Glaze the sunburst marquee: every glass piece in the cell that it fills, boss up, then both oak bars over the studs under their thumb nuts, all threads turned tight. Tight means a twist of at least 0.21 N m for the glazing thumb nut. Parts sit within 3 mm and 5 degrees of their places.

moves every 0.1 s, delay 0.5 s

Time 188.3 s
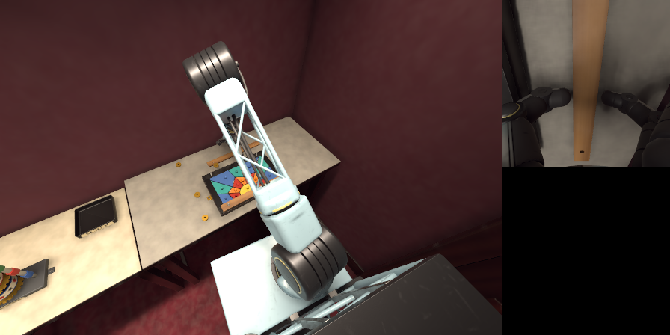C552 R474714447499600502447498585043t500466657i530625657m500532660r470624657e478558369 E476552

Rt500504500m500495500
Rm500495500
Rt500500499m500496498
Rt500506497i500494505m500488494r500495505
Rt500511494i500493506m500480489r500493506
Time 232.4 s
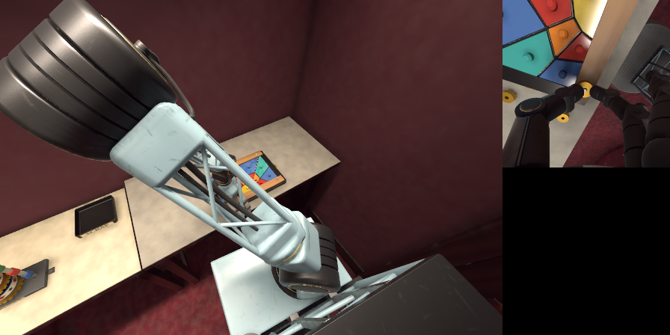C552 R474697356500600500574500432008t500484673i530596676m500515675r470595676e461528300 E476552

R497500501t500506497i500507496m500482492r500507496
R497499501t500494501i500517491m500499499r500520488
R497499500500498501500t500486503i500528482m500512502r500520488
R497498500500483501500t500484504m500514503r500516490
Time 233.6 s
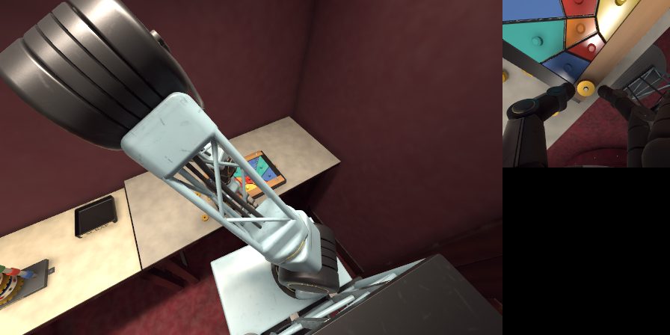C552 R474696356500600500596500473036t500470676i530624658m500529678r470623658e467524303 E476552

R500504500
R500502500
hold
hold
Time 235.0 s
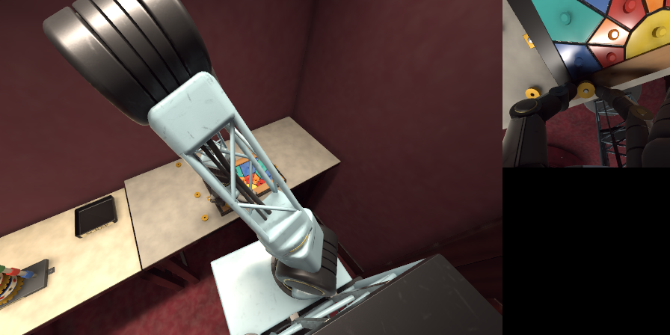C552 R474698356500600500600500510026t500474676i530624658m500523678r470624657e471523309 E476552

R500501500500501500500i500492506m500467485r500492506
Rt500513495i500492506m500476490r500492506
R498504500500503499500i500492505m500477489r500492505
R498504500500520500500t500511496i500492505m500475489r500492505
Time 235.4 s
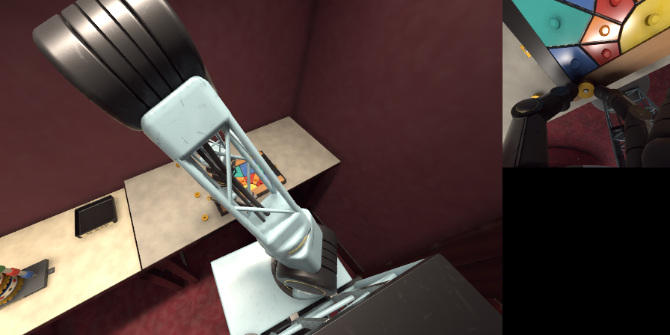C552 R474698356500600500599500485021t500477675i530621660m500521677r470620660e467524306 E476552

R498504500500535500500t500512495i500494504m500474488r500492505
R498505500500526500500t500513495i500493504m500473487r500492505
R498505500500510500500
hold
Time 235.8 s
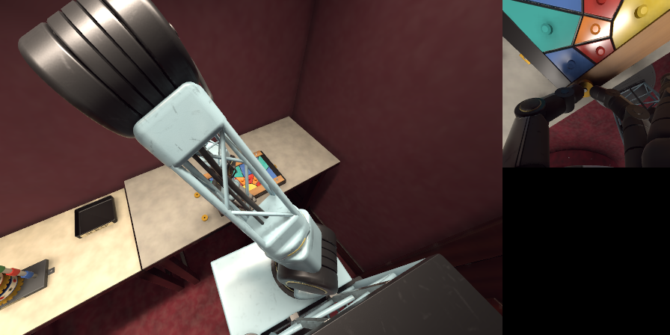C552 R474697356500600500598500482007t500485672i530611668m500516675r470611667e467524305 E476552

Ri500497502m500472486
R497506499500502500500i500496502r500499500
R497506499500509500500
R497506500499514500500i500499500r500499500
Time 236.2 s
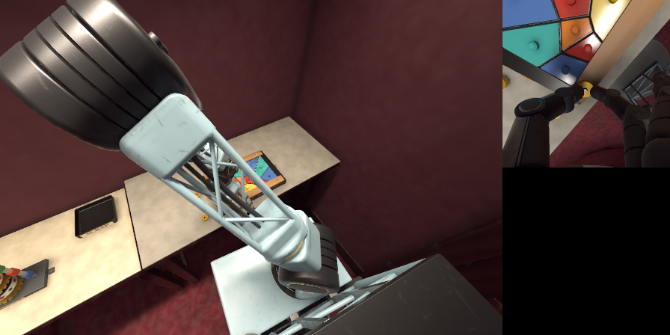C552 R474697356500600501587500450008t500484672i530603673m500516676r470602673e464526302 E476552

R497506500499511500500i500499500r500497501
hold
Ri500497501r500497501
hold
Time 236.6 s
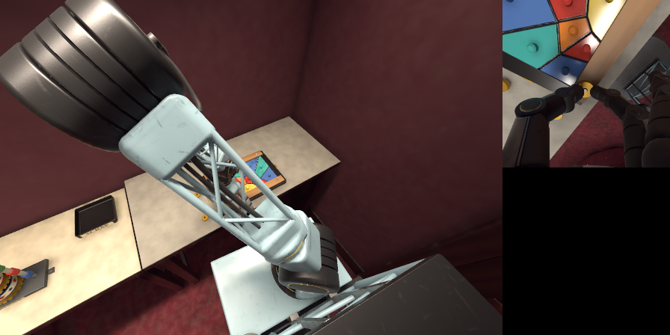C552 R474697356500600501585500448008t500484672i530599675m500516676r470599675e463526301 E476552

R497506500500502501500
R497506500500508501500
R497506500500514500500
R496506500500511500500
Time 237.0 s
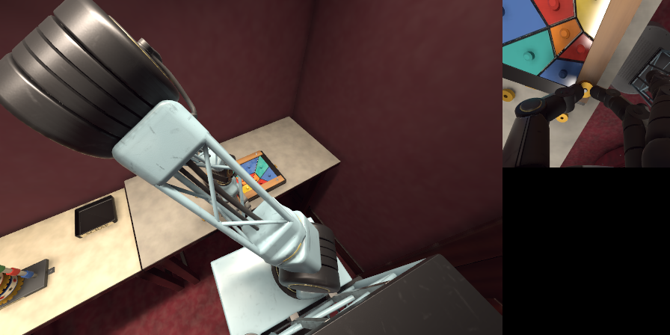C552 R474697356501600500578500438008t500485672i530597676m500516675r470596676e461527300 E476552

hold
R497506500
hold
R497505500m500473487
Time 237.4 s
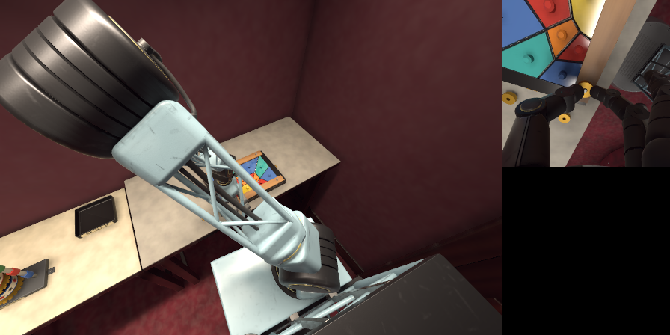C552 R474697356500600500571500430007t500485672i530595676m500515675r470595676e461528299 E476552

R497503500t500506497i500507496m500482492r500508496
R497500500t500494501i500517491m500499499r500520489
R497499500t500486503i500523487m500511502r500522487
R497499500500497501500t500484504i500522485m500514503r500520487
R499499500500483501500i500514489m500514503r500514489e506496505
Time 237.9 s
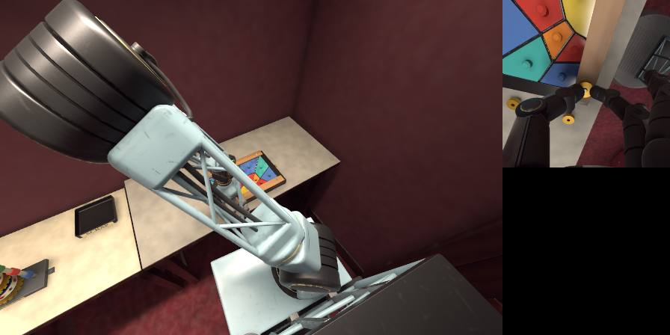C552 R474697356501600500569500427007t500485672i530595676m500515675r470595676e460528299 E476552

R501499501500468500500t500494501i500509493m500507501
R501499501500461500500m500501500
R501500500500460500500m500499500r500503497
R501500500500460500500r500504496
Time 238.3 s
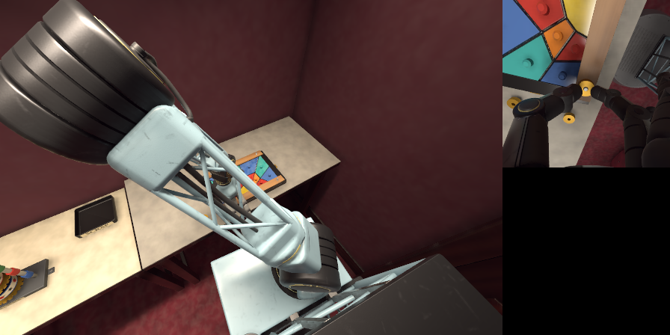C552 R474696356500600500570500428023t500476674i530616664m500522677r470616664e461527299 E476552

R500501499500463500500
R499502500500477500500
R500504500
R500505500
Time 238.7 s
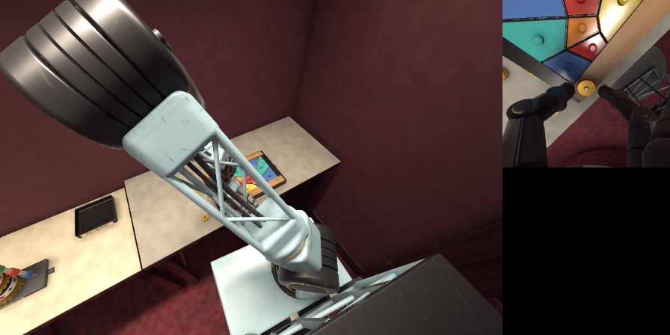C552 R474696356500600500597500474035t500470676i530625657m500529678r470622660e467524303 E476552

R500504500
hold
hold
hold
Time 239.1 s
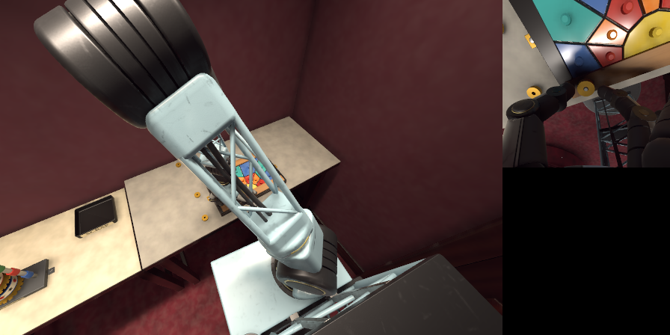C552 R474697356500600500599500511035t500470676i530625657m500528678r470622659e471523308 E476552

Rt500503500m500497500r500503497
Rt500504500m500495500
Rt500504500
Rt500504500m500495500r500503497
Rt500504500m500495500
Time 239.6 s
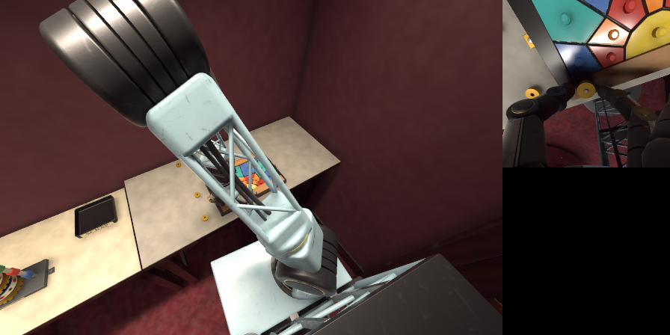C552 R474698356500600500600500510035t500470676i530625657m500528678r470622659e470523309 E476552

R500501500500502500500t500504500m500499500
R500501500500515500500t500503499m500494498
R500500500500527500500t500511496i500495504m500480492r500501499
R500500500500520500500t500519492i500493506m500468485r500497502
Rt500522491i500493506m500465483r500493505
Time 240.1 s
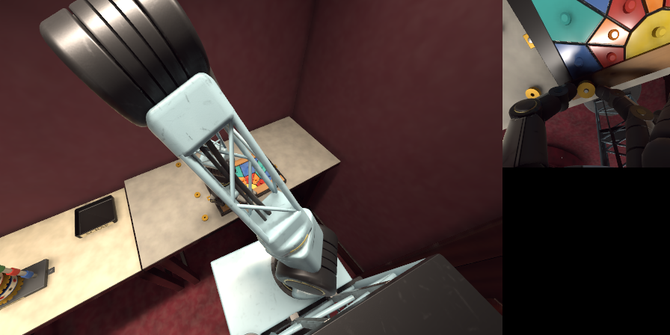C552 R474698356500600500600500510026t500474676i530625657m500524678r470621660e470523309 E476552

R500500500500501500500i500492506r500493505
Ri500492506r500496503
R500501500500503500500i500492506r500499501
R500502500500520500500t500516494i500492505m500472488
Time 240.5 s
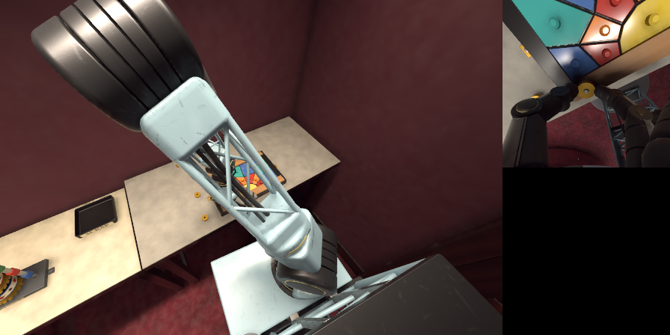C552 R474698356500600500599500485022t500476675i530623659m500522678r470620661e468524307 E476552

R498504500500537500500i500492505m500476489e481511488
R498505500500531500500i500493504m500475489
R498505500500514500500t500512495i500492504m500473487
hold
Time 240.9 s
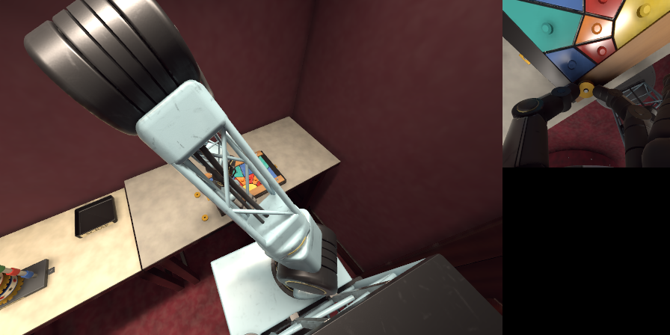C552 R474697356500600500598500481009t500483673i530613666m500516675r470607671e468524306 E476552

R497506500t500513494i500494503m500472486
R497506500500501500500t500514494i500494503
R497506500500507500500
R497506500500515500500
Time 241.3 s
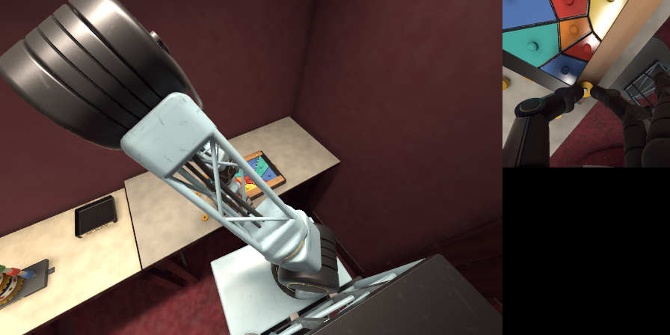C552 R474697356500600500584500446008t500484672i530605671m500516675r470609670e464526302 E476552

R497506500500513500500
hold
R497506500500502501500
hold
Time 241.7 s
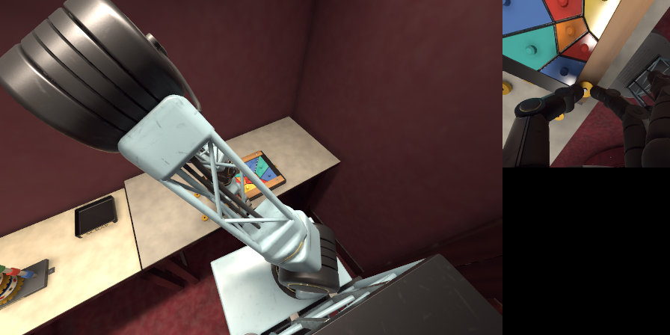C552 R474697356500600500583500444008t500484672i530597675m500516675r470609670e463526301 E476552

hold
R497506500499509500500
R497506500499516500500
R497506501500512500500
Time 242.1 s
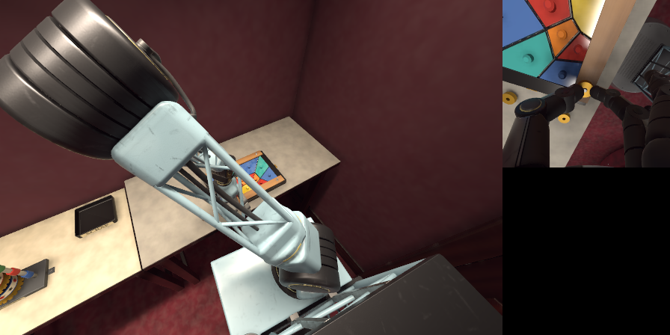C552 R474697356501600501575500434008t500484672i530595676m500516675r470609670e462527300 E476552

hold
hold
R497506501500520501500
R497506501500539501500e482513492
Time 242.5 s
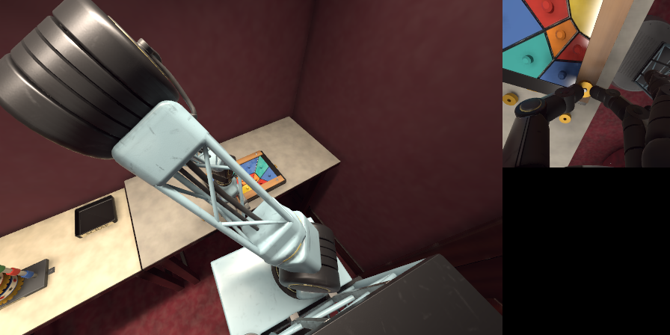C552 R474697356501600500569500428007t500485672i530595676m500515675r470609670e460528299 E476552

R497506501500534500500
R497506501500516500500
hold
hold
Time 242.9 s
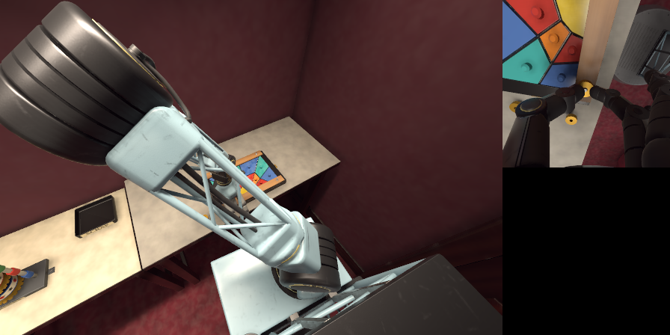C552 R474697356500600500561500421007t500485672i530595676m500515675r470609670e459529298 E476552

R498506502500509500500
R498506502500516500500
R498506502500512500500
hold
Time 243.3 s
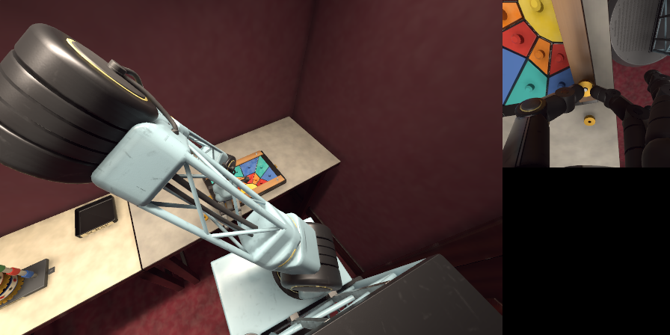C552 R474697356500600500529500404008t500485672i530595676m500516675r470609670e455531295 E476552

hold
R498503502t500513494r500499500
R498500502t500506497i500507496m500480492r500503497
R498499502t500495501i500519489m500498499r500511492
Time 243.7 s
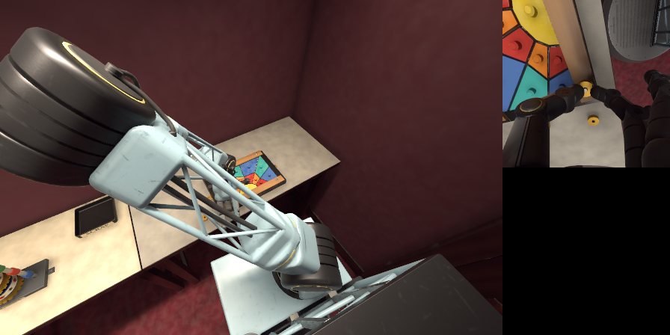C552 R474697356500600500516500401008t500485672i530595676m500516675r470609670e454532294 E476552

R498499502501499501500t500486503i500520488m500510502r500516488
R498499502501482501500t500484503i500517489m500513502r500513490
R500499501500464500500t500487503i500513490m500514503r500507494
R501501500500456500500t500494501i500510492m500507501e515490513
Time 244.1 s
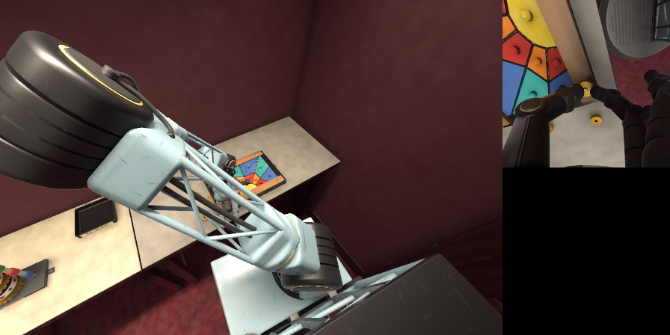C552 R474696355501600499515499401008t500485673i530596676m500516676r470608670e454532294 E476552

R500502499501456500500i500507494m500502501
R500503500501456500500i500504497m500499500r500501499
R500503500500455500500
R501503500500454500500
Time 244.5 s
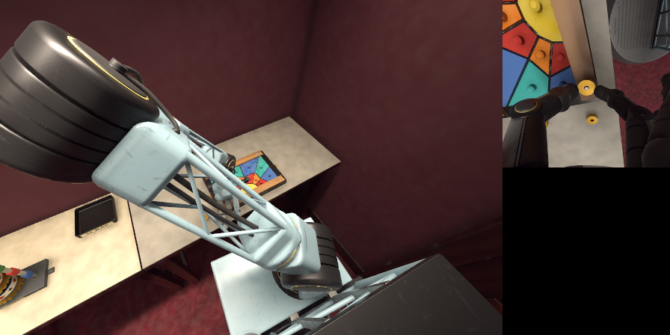C552 R474696356500600500541500409032t500472675i530617663m500527678r470623659e458529296 E476552

R500503500500454500500
R500502500500459500500
R500501500500477500500r500502498
hold
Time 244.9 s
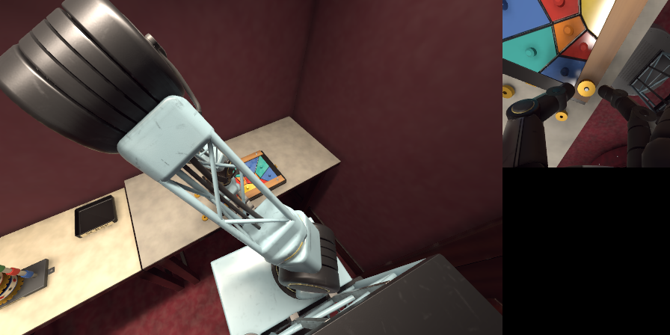C552 R474697356500600500590500456036t500470676i530625656m500529678r470624658e465525303 E476552

R500500499500500500500
hold
Rt500502500m500497499r500502498
R500500500500500500500t500504500m500494499
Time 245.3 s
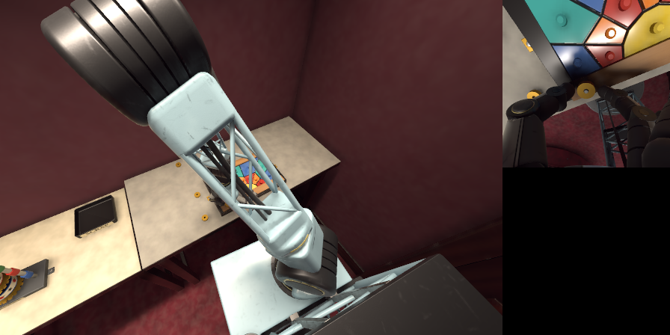C552 R474698356500600500600500510036t500470676i530625657m500529678r470623658e471523309 E476552

Rm500494500
Rt500504500
Rt500504500m500501500
Rt500504500
R500500500500505500500t500505498i500498502m500489496r500502498
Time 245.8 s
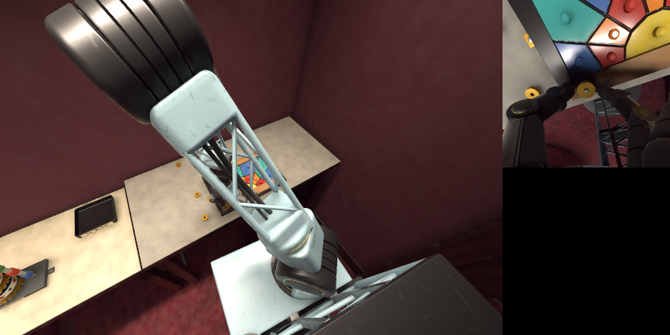C552 R474698356500600500599500510032t500471676i530625657m500527678r470622659e472523309 E476552

R501500501500519500500t500513495i500494505m500475491r500498501e490504494
R501500501500526500500t500521491i500493506m500464484r500494505
R499500500500517500500t500522491i500493506r500492506
Ri500492506m500467485r500494505
Rt500518493i500492506m500471487r500496503
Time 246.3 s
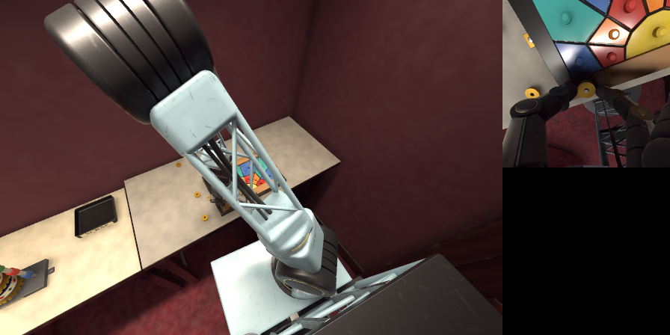C552 R474698356500600500600500509027t500475676i530625657m500525678r470622659e471523309 E476552

Rt500509497i500492506m500477490
R498504500500506500500t500510496i500492505m500476489
R498504500500524500500
R498504500499538500500t500511496i500497502m500474488r500499501
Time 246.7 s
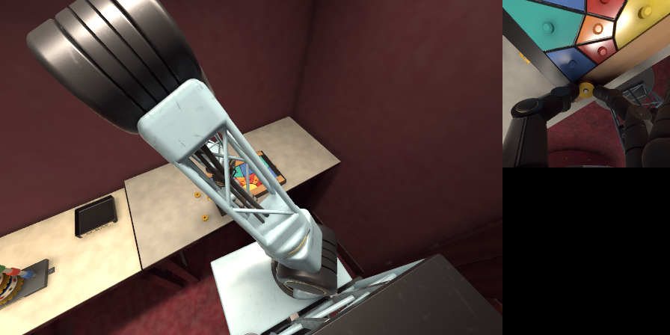C552 R474698356500600500598500482013t500481673i530618663m500517675r470612667e468524306 E476552

R498505499499529500500t500512495i500495503m500472486r500498501
R498505500500512500500
Ri500497502r500499501
Ri500498501r500496502
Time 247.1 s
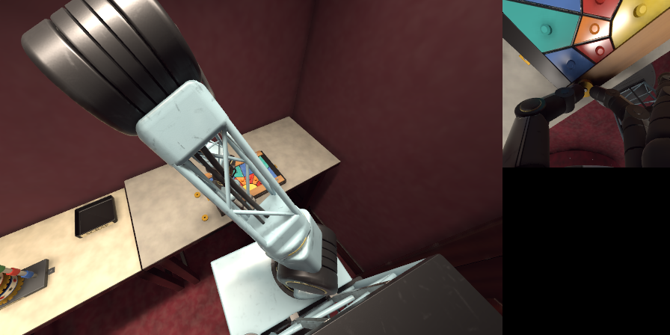C552 R474697356500600501597500474007t500485672i530608670m500515675r470610669e466524304 E476552

R497506500500502501500
R497506500500508501500e492506501
R497506500500514500500i500499500r500496502e489508498
R497506500500511500500i500498501r500495502e491506500
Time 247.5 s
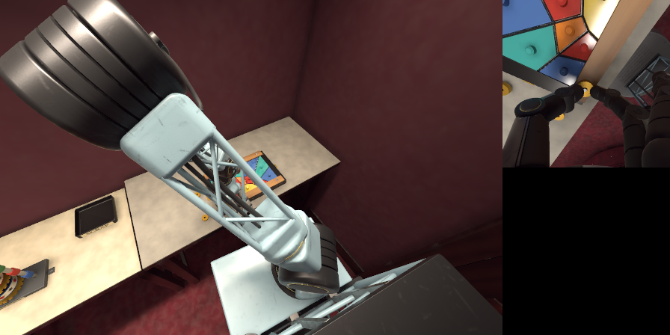C552 R474697356500600500583500444008t500484672i530603673m500516676r470608670e464526302 E476552

Re495505503
Ri500497501r500495502
R496506500500502500500r500495502
hold
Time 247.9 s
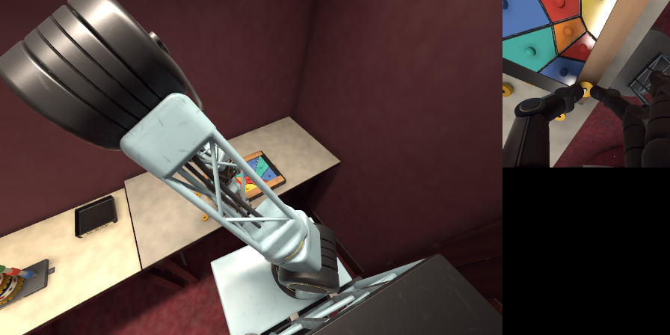C552 R474697356500600500579500439008t500484672i530601674m500516675r470604672e462527301 E476552

Ri500497501
hold
R496506500500507501500
R496506500500514501500
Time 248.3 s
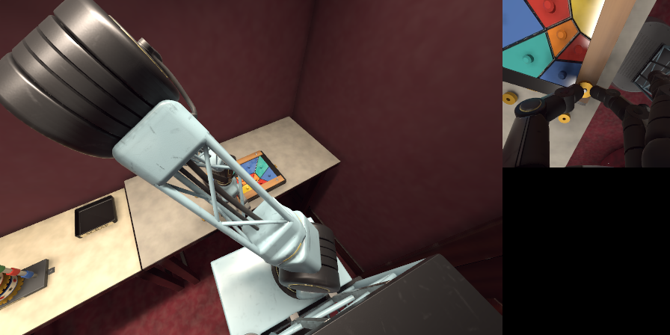C552 R474697356500600500575500434008t500484672i530599675m500516675r470598675e461527300 E476552

R496506500500512501500
hold
hold
R496503500
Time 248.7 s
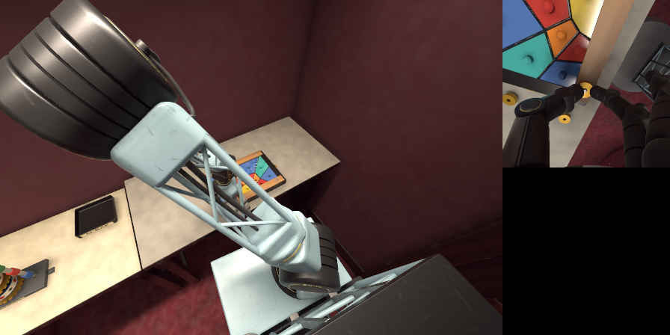C552 R474697356501600501574500432008t500484672i530596676m500516675r470595676e461527300 E476552

R496500500t500507497i500506497m500480492r500506497
R496499500t500496501i500519489m500497499r500519489
R496499500500497501500t500487503i500520489m500511502r500522487
R497499500500482500500t500484504i500516490m500514503r500522486
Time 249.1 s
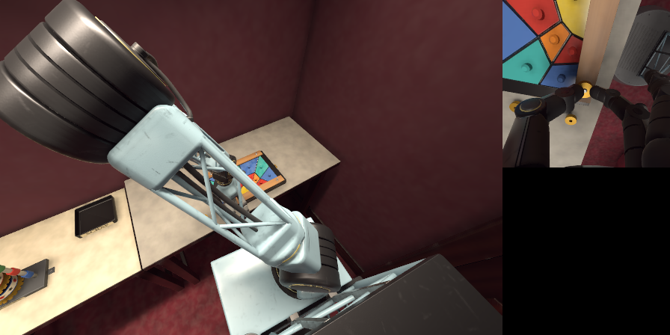C552 R474697356500600501565500424008t500484672i530595676m500515675r470595676e460528299 E476552

R499499501500466500500t500487503i500514489m500515503r500515489
R500499501500459500500i500510492m500507501
R501500500500458500500
R500500500500457500500t500499500m500499500r500502498
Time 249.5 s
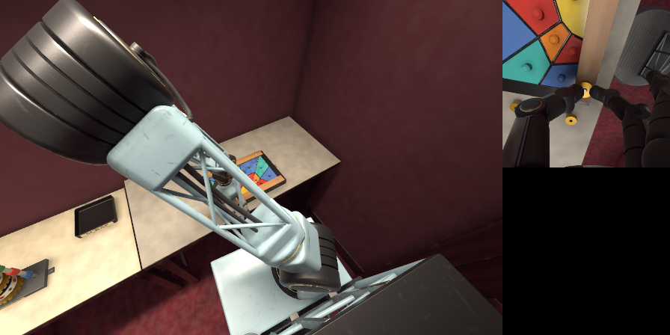C552 R474696356500600500565500424008t500484672i530606671m500516676r470605671e461527298 E476552

R500500500500460500500m500499500r500503497
R500502500500476500500
R500505500
R500505500500499500500
